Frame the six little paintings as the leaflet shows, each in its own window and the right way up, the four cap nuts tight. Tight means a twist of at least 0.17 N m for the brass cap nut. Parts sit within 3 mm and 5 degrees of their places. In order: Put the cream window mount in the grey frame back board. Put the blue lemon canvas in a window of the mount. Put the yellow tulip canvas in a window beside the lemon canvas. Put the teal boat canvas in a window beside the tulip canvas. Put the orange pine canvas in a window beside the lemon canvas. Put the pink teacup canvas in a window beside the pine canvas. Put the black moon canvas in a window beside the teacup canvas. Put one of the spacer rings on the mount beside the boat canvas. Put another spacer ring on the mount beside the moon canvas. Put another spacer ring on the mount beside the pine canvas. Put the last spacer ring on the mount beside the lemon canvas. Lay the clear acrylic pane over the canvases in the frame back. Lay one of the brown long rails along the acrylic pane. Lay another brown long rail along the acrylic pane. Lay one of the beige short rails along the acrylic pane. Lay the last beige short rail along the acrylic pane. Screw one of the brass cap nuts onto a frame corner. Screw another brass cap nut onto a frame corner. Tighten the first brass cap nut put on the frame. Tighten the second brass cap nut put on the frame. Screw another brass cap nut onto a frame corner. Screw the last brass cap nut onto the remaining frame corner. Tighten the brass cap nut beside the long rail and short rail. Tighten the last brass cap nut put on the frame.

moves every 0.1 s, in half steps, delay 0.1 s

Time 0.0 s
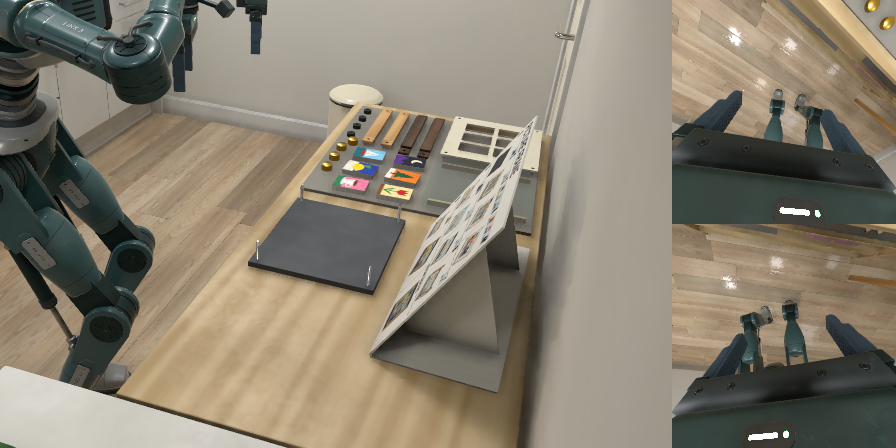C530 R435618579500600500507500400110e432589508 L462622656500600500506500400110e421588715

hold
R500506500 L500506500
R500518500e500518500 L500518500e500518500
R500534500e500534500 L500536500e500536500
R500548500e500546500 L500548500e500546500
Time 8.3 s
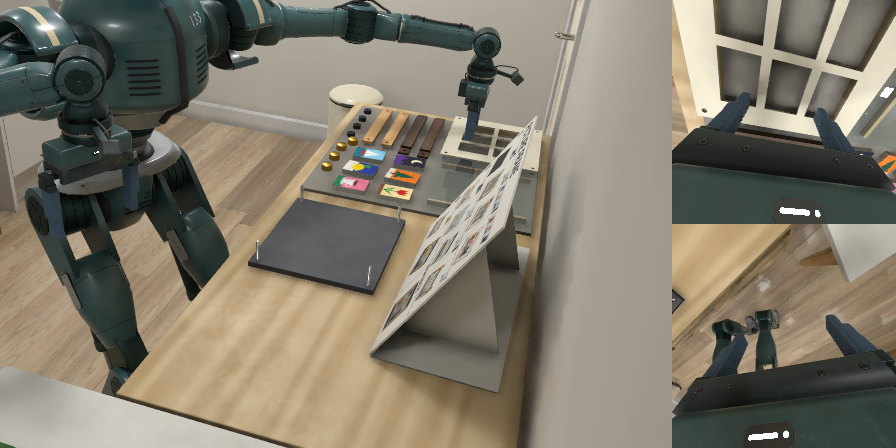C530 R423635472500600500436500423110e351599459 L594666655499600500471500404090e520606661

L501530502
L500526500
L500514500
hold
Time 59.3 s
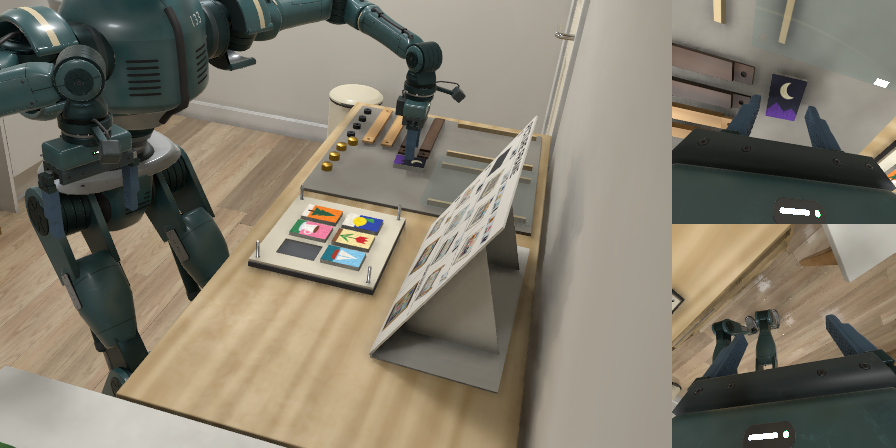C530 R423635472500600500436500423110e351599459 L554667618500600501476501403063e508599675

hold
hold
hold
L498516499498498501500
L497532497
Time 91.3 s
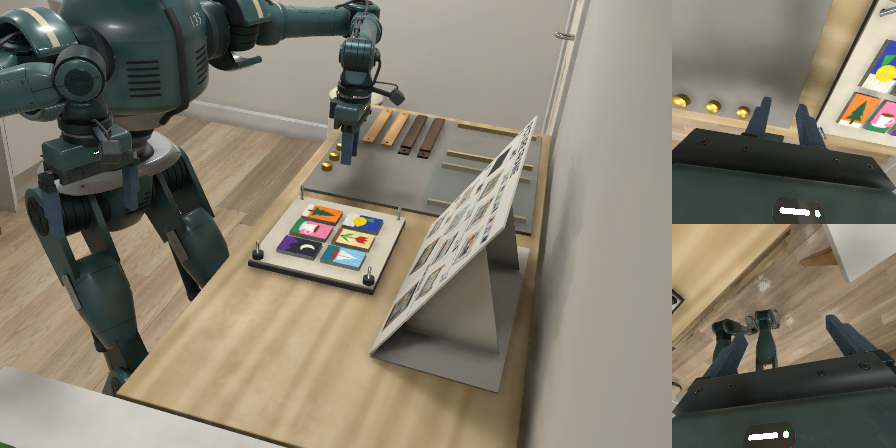C530 R423635472500600500436500423110e351599459 L518657588500600500472500404036e519604663

L527500607
L521500608
L517500609
L513500610e401468556
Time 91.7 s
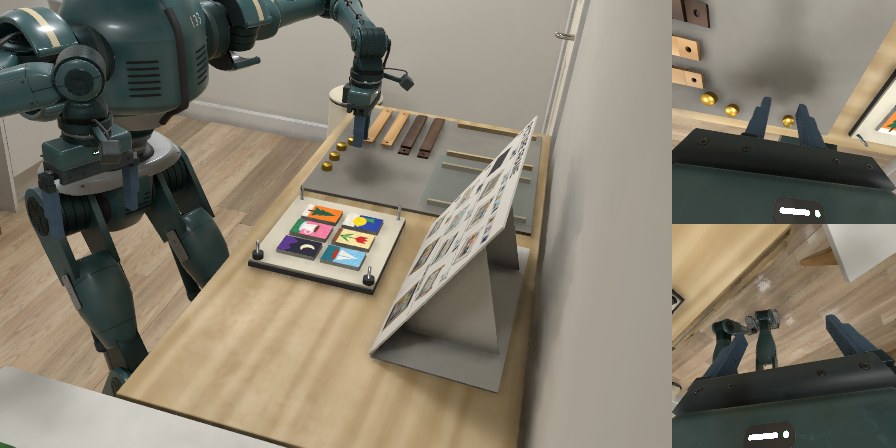C530 R423635472500600500436500423110e351599459 L524657611500600500472500404036e500596681

L509500611
L507500610
L505500611502500499500
L504500609e424484516
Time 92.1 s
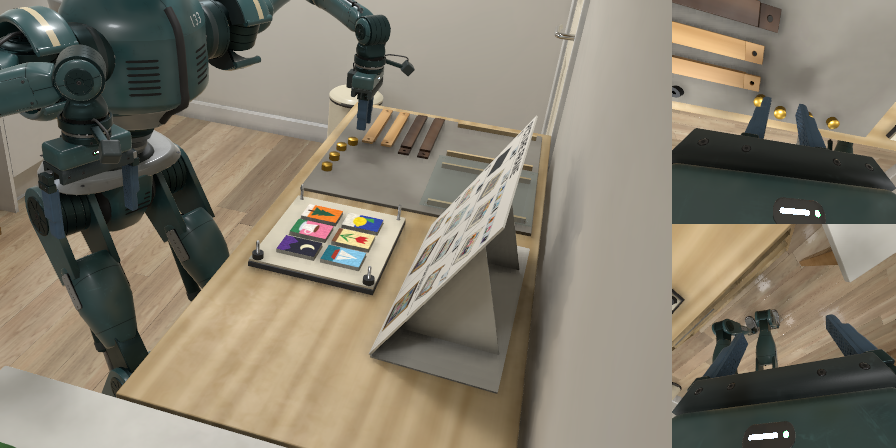C530 R423635472500600500436500423110e351599459 L526657637499600500472500404036e475587692

L505500611e429490513
L505500611e436492509
L505500611e449492503
L504502609e459498503
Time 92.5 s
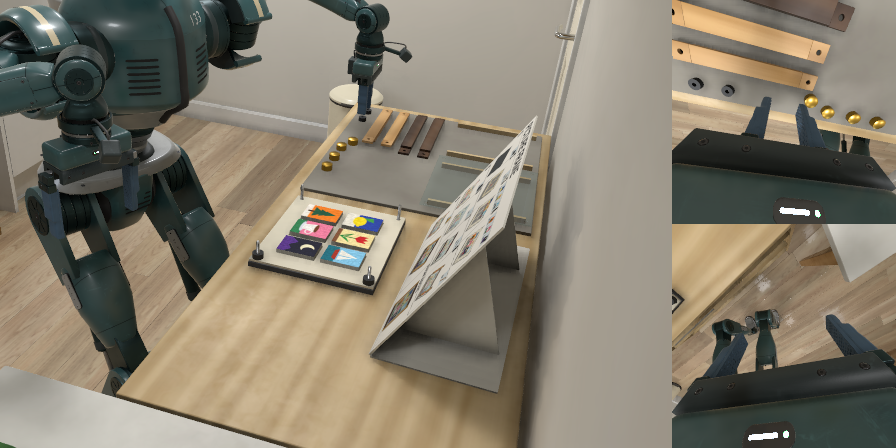C530 R423635472500600500436500423110e351599459 L527657658500600500472500404036e464586694

L503516596
L504532576
L503546543
L502548516
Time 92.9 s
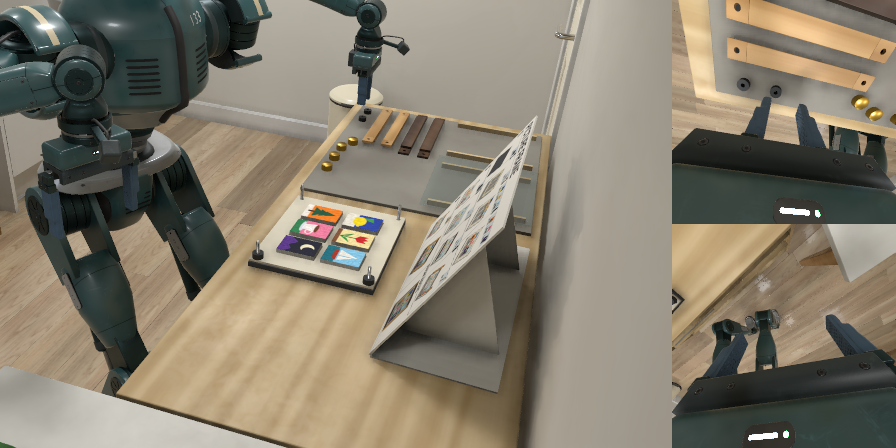C530 R423635472500600500436500423110e351598459 L528662680500600500472500404036e458587695

L501530502
L500510500
hold
hold
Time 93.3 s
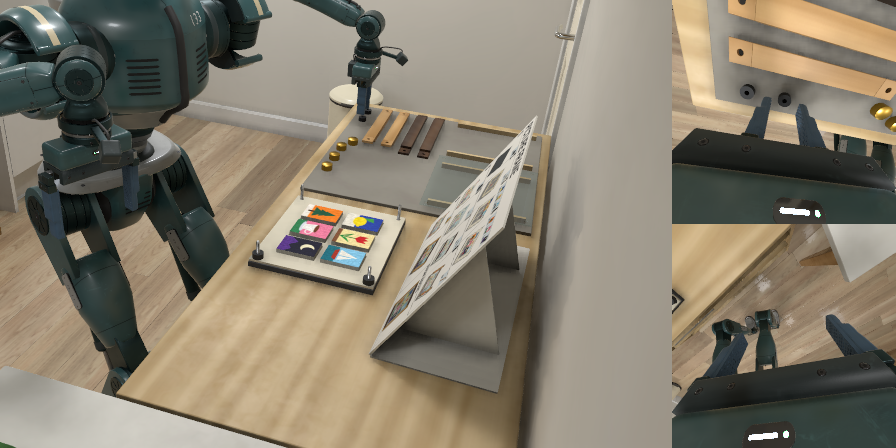C530 R423635472500600500436500423110e351598459 L528667681500600500472500404036e459587695

hold
L501518498
L501534498
L501530498
L500516500e504512501
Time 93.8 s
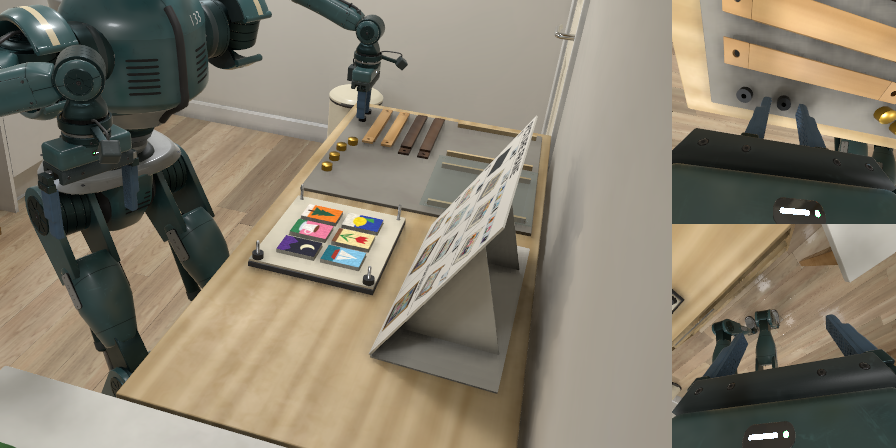C530 R423635472500600500436500423110e351598459 L528671681500600500472500404036e461588695

hold
hold
hold
L500500500500500500464
